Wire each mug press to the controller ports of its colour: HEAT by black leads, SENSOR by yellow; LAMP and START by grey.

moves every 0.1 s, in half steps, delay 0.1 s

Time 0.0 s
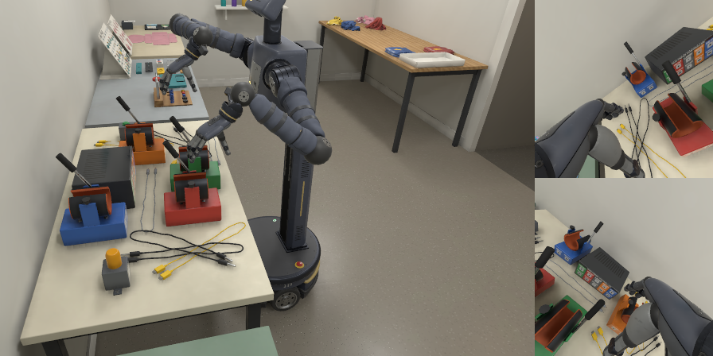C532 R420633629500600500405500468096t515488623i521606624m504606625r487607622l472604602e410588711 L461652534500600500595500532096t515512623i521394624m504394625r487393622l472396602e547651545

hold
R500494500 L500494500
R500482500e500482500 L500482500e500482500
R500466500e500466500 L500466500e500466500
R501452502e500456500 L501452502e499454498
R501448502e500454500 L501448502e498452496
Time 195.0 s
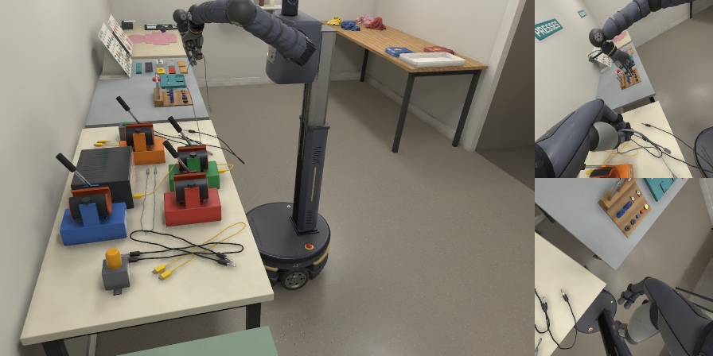C532 R409645776538574445494562579028t515525624i524569626m506568625r490540566l478539559e458596829 L430618695509599505549500413000t514455625i525451625m504453625r490457556l478459551e481556607

hold
hold
hold
hold
hold
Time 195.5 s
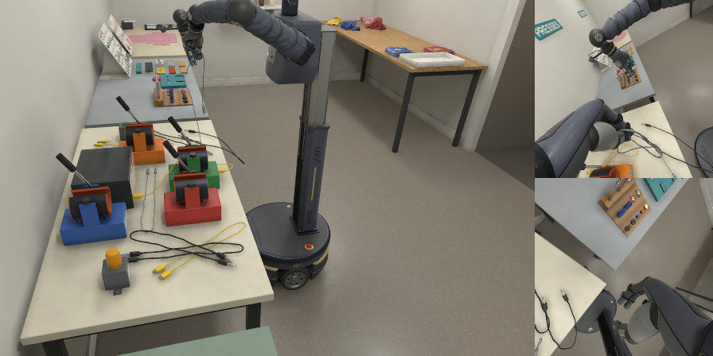C532 R409646776538574445494562579028t515525624i524569626m506568625r490540566l478539559e458596829 L430618695509599505549500413000t514455625i525451625m504453625r490457556l478459551e481556607

hold
hold
hold
hold
hold
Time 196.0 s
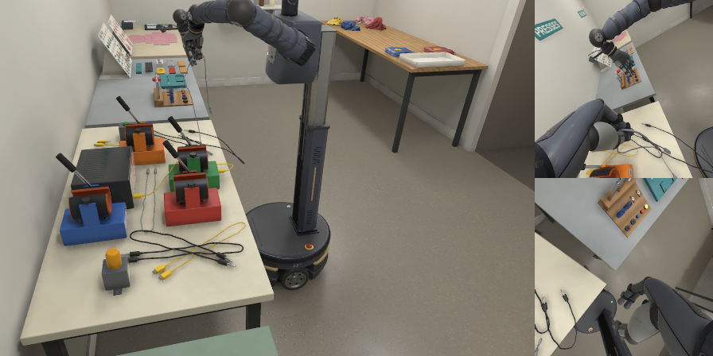C532 R409646776538574445494562579028t515525624i524569626m506568625r490540566l478539559e458596829 L430618695509599505549500413000t514455625i525451625m504453625r490457556l478459551e481556607

hold
hold
hold
hold
hold
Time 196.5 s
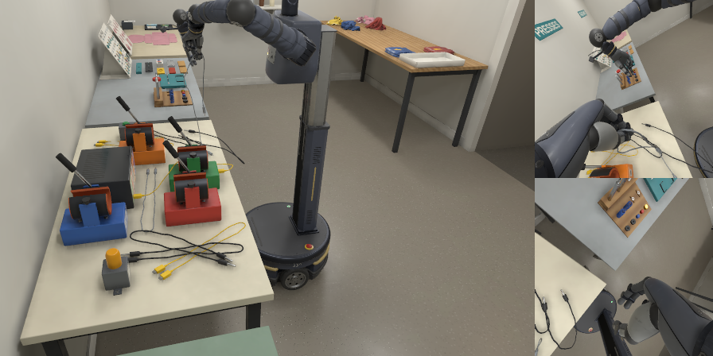C532 R409646776538574445494562579028t515525624i524569626m506568625r490540566l478539559e458596829 L430618695509599505549500413000t514455625i525451625m504453625r490457556l478459551e481556607

hold
hold
hold
hold
hold
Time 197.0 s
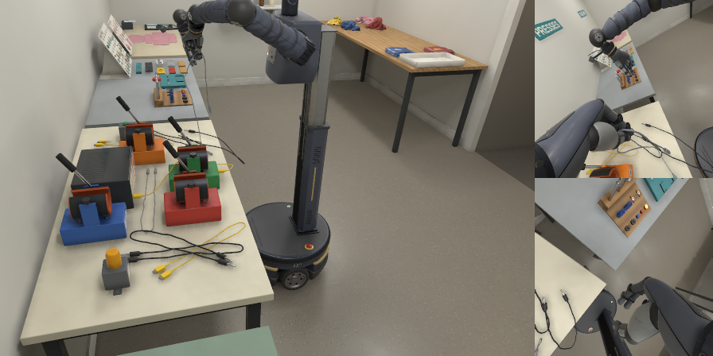C532 R409646776538574445494562579028t515525624i524569626m506568625r490540566l478539559e458596829 L430618695509599505549500413000t514455625i525451625m504453625r490457556l478459551e481556607

hold
hold
hold
hold
hold
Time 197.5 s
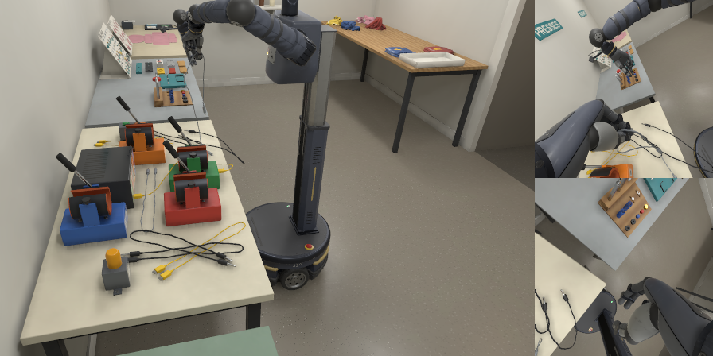C532 R409646776538574445494562579028t515525624i524569626m506568625r490540566l478539559e458596829 L430618695509599505549500413000t514455625i525451625m504453625r490457556l478459551e481556607

hold
hold
hold
L499502498
L495512485500502500500e502502495
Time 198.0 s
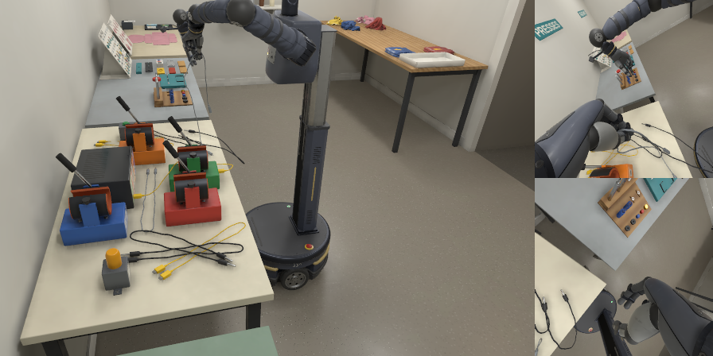C532 R409646776538574445494562579028t515525624i524569626m506568625r490540566l478539559e458596829 L430618695509599505549500413000t514455625i525451625m504453625r490457556l478459551e481556607

L489524470500504500500e504506489
L484534459500506500500e501520482
L483538455500506500500
L482538453500506500500
L481538456500506500500
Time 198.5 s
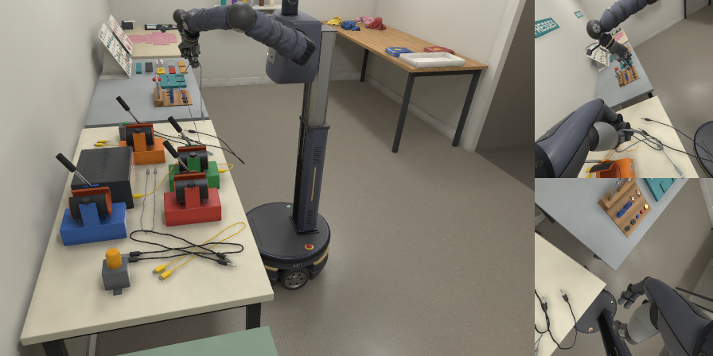C532 R409646776538574445494562579028t515525624i524569626m506568625r490540566l478539559e458596829 L427625686509599505545500411000t514455625i525451625m504453625r490457556l478459551e481560603

L482538458500506500500
L481538456500504500500
L483538455500504500500
L483538455500506500500
L483538455498506501500
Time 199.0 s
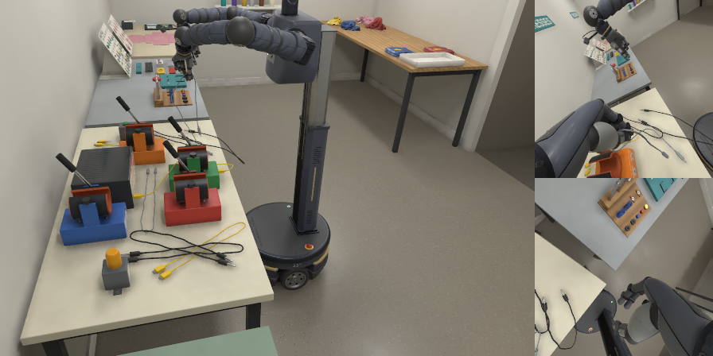C532 R409646776538574445494562579028t515525624i524569626m506568625r490540566l478539559e458596829 L422636674510599505541500409000t515454625i525451625m504453625r490457556l478459551e481570597

L480538454498506501500
L481538456500506500500
L482538458500506500500e501544487
L482542460500506500500
L486548467500506500500
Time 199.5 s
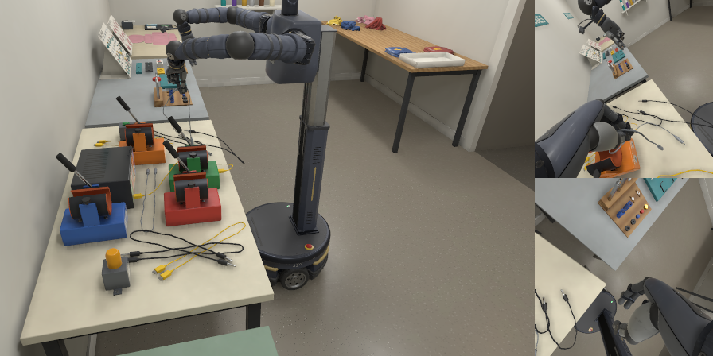C532 R409646776538574445494562579028t515525624i524569626m506568625r490540566l478539559e458596829 L416646663510599504536500407000t515454625i525451625m504453625r490457556l478459551e481581594

L488552483
L491556500498504501500
L494558516498506501500
L495556524500506500500
L496552530500506500500
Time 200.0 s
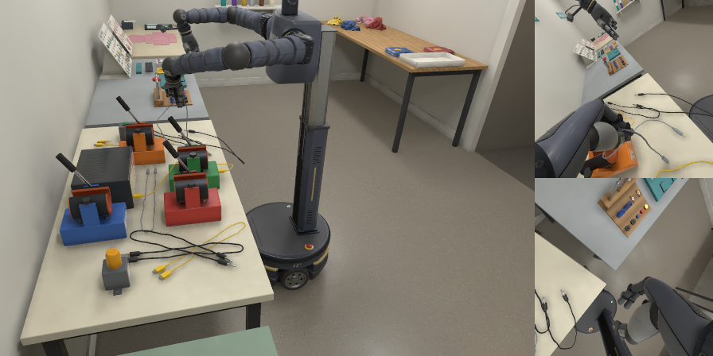C532 R409646776538574445494562579028t515525624i524569626m506568625r490540566l478539559e458596829 L414661661510599503531500405000t514454625i525451625m504454625r490457556l478459551e478590595

L494548535500506500500
L495548539501506502500
L493546540501506502500
L493546540500506500500
L493546540500506500500
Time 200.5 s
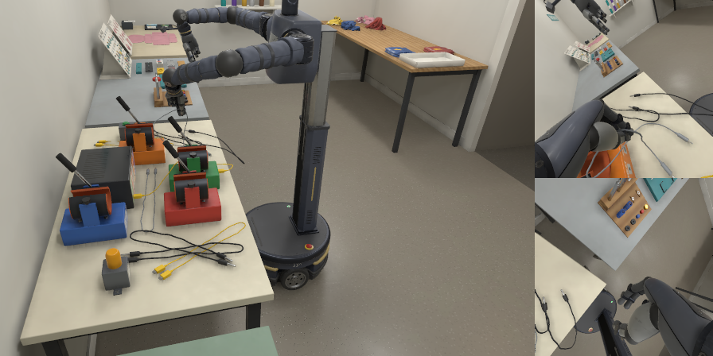C532 R409646776538574445494562579028t515525624i524569626m506568625r490540566l478539559e458596829 L412676672511599503525500403000t514454625i525451625m504454625r490457556l478459551e470600604

L495548539500504500500
L495548539500504500500
L494548537501506502500
L493546538501506502500
L493546540500506500500
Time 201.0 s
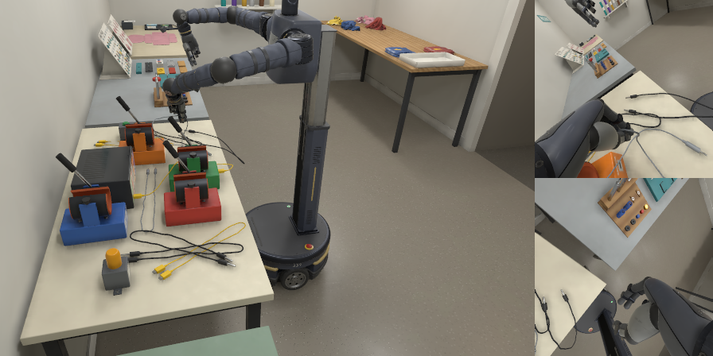C532 R409646776538574445494562579028t515525624i524569626m506568625r490540566l478539559e458596829 L410689683511599502520500402000t514454625i525451625m504454625r490457556l478459551e465609614

L495546539500506500500
L495548539498506501500
L494548537498504501500
L494548537501504502500
L493546538501506502500
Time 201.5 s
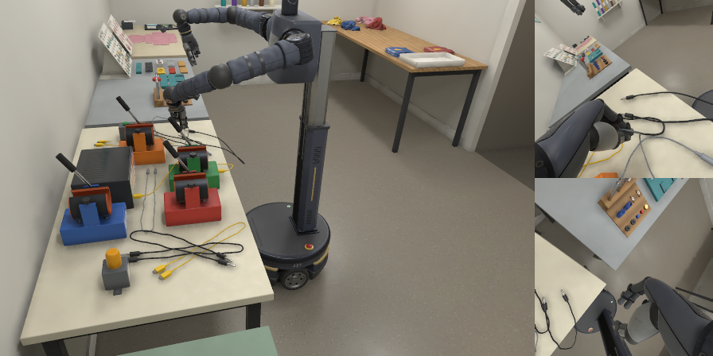C532 R409646776538574445494562579028t515525624i524569626m506568625r490540566l478539559e458596829 L409702693511599501515500401000t514454625i525451625m504454625r490457556l478459551e461619627

L493546540500506500500
L493546540500506500500
L493548540501506502500
L495546539e505546567
L495540533498504501500e512542567
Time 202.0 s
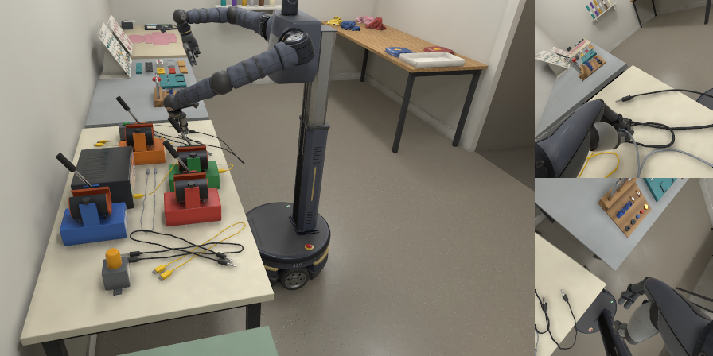C532 R409646776538574445494562579028t515525624i524569626m506568625r490540566l478539559e458596829 L407713703511599501510500400000t514454625i525451625m504454625r490457556l478459551e461628641

L497530523498504501500e509534561
L499516513
L500506504
hold
hold
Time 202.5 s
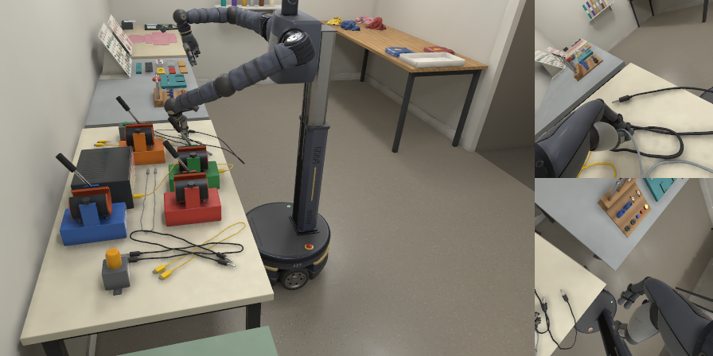C532 R409646776538574445494562579028t515525624i524569626m506568625r490540566l478539559e458596829 L406719707511599500508500400000t514454625i525451625m504454625r490457556l478459551e463635653

Lt502485494m502507496
Lt502494497i499502499m502500498r500501502l500500501
Lt500511500i501490501m501487500r500502506l500501503
Lt499522500i499480500m501479501l501502507
Lt499523500i499480500m501478501
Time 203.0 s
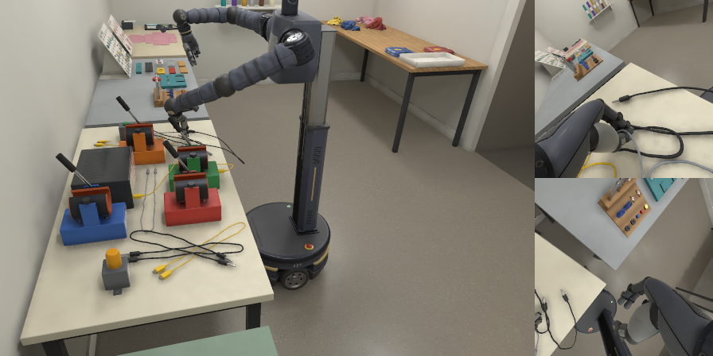C532 R409646776538574445494562579028t515525624i524569626m506568625r490540566l478539559e458596829 L406719707510599500508500400000t516458624i525446626m506447624r490459559l478459553e463635653

Lm500485501r500500502
Li499494500r500500502l500500502
Lm499498500r500500502
Lr500500502l500500501
Lr500500502
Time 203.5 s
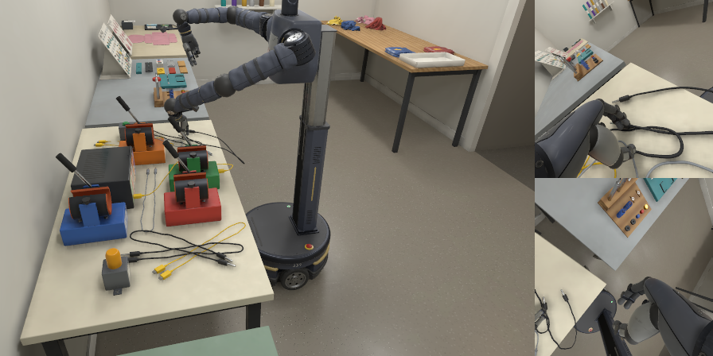C532 R409646776538574445494562579028t515525624i524569626m506568625r490540566l478539559e458596829 L406719707510599500508500400035t515478624i524428626m506428626r490459564l479461559e463635653

L500496500r500500502
L502482499
L502464499e495492463
L499454498e494484461
L500450500
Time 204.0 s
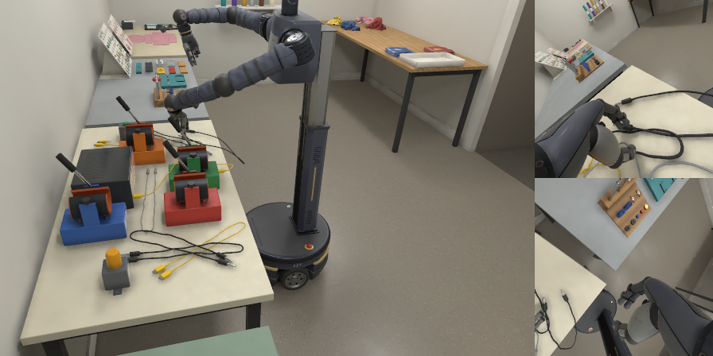C532 R409646776538574445495562579028t515525624i524569626m506568625r490540566l478539559e458596829 L406714707510599500508500400035t515478624i524428626m506428625r490460566l479461559e462633649

L502448499
L502448499
L500448500
L500450500
L500456500
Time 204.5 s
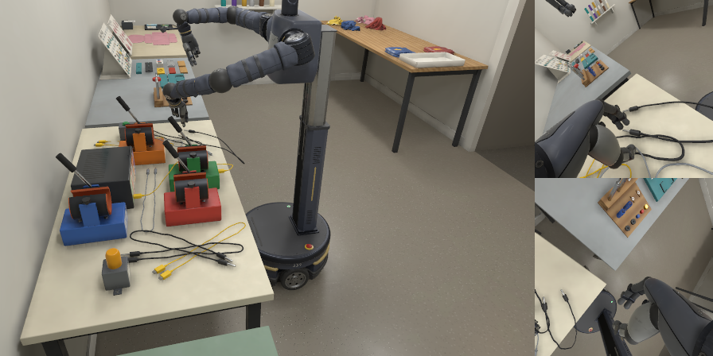C532 R409646776538574445495562579028t515525624i524569626m506568625r490540566l478539559e458596829 L406699707510599500508499400035t515478624i524428626m506428625r490460566l479461559e460624638

L500464500
L500480500
hold
hold
L509494485498512501500t500497501i500503500m500503500
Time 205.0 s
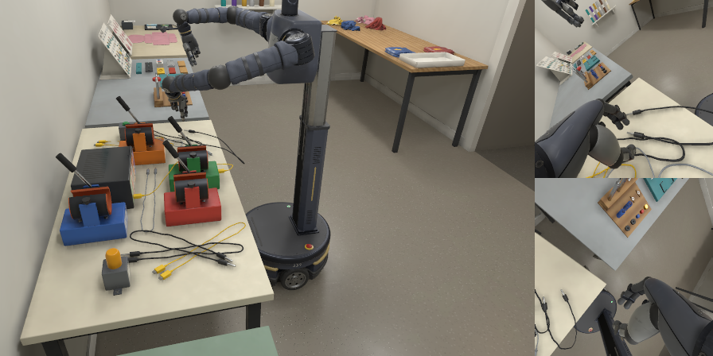C532 R409646776538574445494562579028t515525624i524569626m506568625r490540566l478539559e458596829 L406694707510599500508499400035t515478624i524428626m506428625r490460566l479461559e459621637

L516484467494526502500t501489498i500507498m500506498r500500499
L525474448492540506500t500498500i500503500m500503500r500500501
L532470434489552509500t501487497i499507498m500507498r500500499
L536466423490560511500t502477492i498512497m500512496r500500497l500500497
L537464421490562513500t499503501i500498501m500498501r499500500l500500501
